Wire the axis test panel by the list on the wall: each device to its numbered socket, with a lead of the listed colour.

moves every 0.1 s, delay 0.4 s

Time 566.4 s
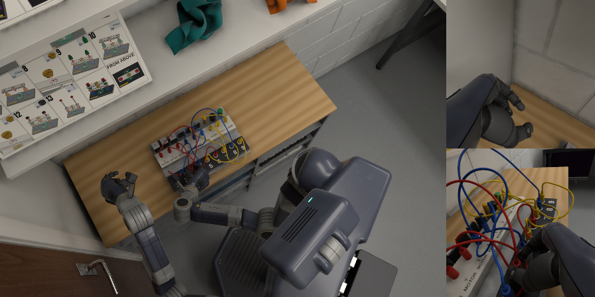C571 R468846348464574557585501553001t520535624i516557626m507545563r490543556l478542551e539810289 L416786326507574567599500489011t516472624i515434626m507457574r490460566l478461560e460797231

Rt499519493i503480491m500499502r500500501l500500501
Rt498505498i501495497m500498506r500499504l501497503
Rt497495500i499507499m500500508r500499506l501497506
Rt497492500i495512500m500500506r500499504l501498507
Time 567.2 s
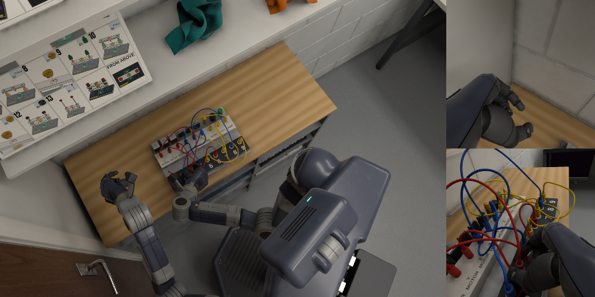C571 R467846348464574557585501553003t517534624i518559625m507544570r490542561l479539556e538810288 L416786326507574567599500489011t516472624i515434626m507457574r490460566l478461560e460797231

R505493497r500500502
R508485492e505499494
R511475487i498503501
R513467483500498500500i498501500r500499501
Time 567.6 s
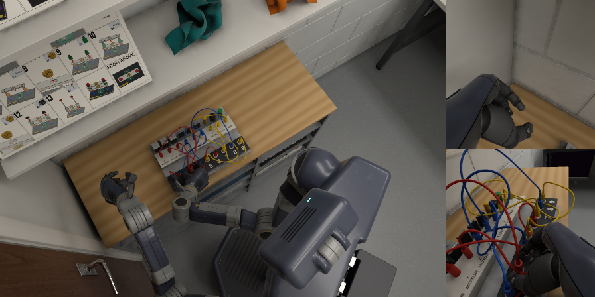C571 R467846348464574557585501553012t515527624i515565625m506544574r490542563l479539559e538810288 L416786326507574567599500489011t516472624i515434626m507457574r490460566l478461560e460797230

R514462485500492500500i499498500
R514461490500486500500i500496500
R514463496500482500500i501496500
R514465499500482500500
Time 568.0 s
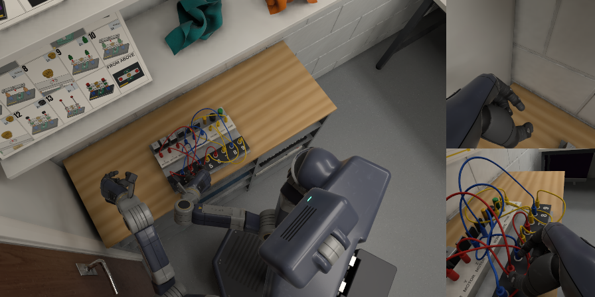C571 R471838344464574556585501553014t515528624i514570626m507544574r490541565l479539559e541810287 L416786326507574567599500489011t516472624i515434626m507457574r490460566l478461560e460797230

R513464500500482500500
R513463501500483500500
R513462501501486500500
R513463501501490500500
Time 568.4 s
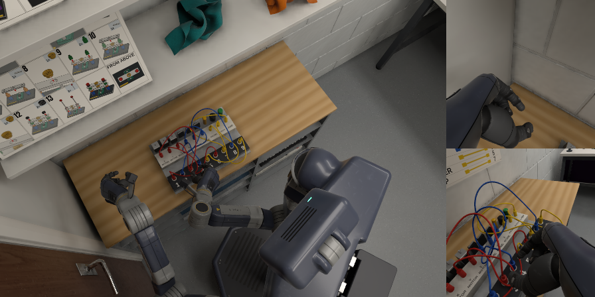C571 R476821340452574547571501570012t515528624i515567626m507544574r490541566l479539559e551814292 L416786326507574567599500489011t516472624i515434626m507457574r490460566l478461560e460797231

R509476501500495500500
hold
hold
hold
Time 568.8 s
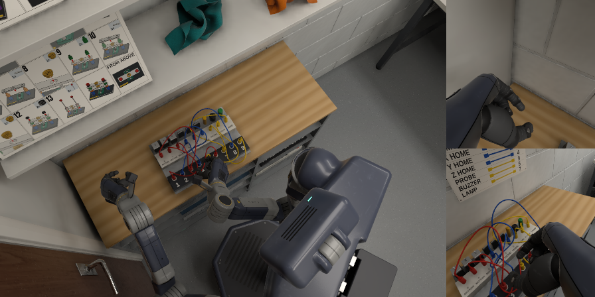C571 R481805339443574535553501585012t515528624i515566626m507544574r490541566l479539559e557816300 L416786326507574567599500489011t516472624i515434626m507457574r490460566l478461560e460797231

hold
hold
R501499499
hold
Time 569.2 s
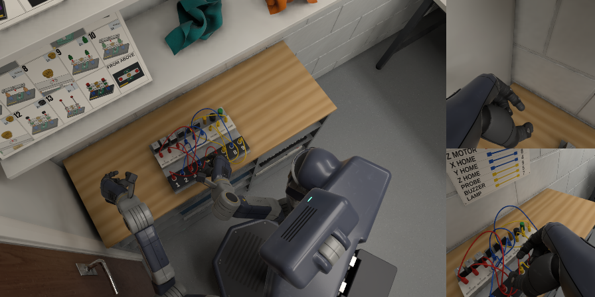C571 R482801340442575533550501586012t515528624i515566626m507544574r490541566l479539559e556816299 L416786326507574567599500489011t516472624i515434626m507457574r490460566l478461560e460797231

R501500499
hold
hold
hold
hold
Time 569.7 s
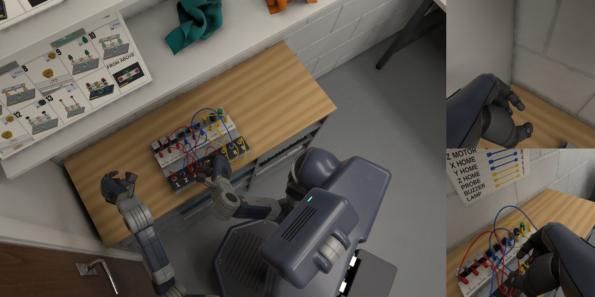C571 R482801339442574533551501586012t515528624i515566626m507544574r490541566l479539559e556816299 L416786326507574567599500489011t516472624i515434626m507457574r490460566l478461560e460797231

hold
hold
hold
hold
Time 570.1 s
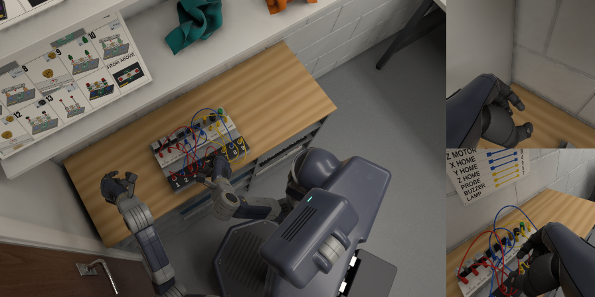C571 R483801339442574533551501586012t515528624i515566626m507544574r490541566l479539559e556816299 L416786326507574567599500489011t516472624i515434626m507457574r490460566l478461560e460797231

hold
hold
hold
hold
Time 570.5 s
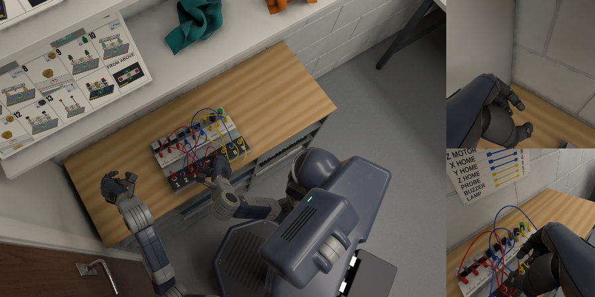C571 R482801339442574533551501586012t515528624i515566626m507544574r490541566l479539559e556816299 L416786326507574567599500489011t516472624i515434626m507457574r490460566l478461560e460797231

done
